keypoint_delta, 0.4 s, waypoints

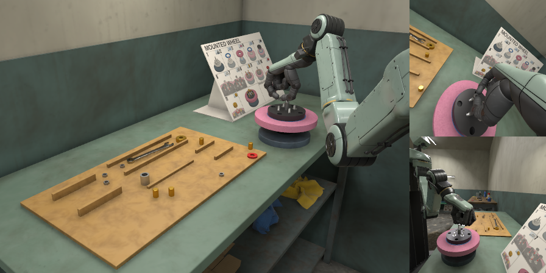R 241 361 1093, 0 100 0, -63 0 78, 1, tips 22 41 129, 25 69 131, 8 53 78, -14 51 69. Base. Camera 493, 0 41 91, 100 0 0

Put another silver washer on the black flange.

R500505501498500504503500497t501503499i500496498m500500500r500500500 B500500500
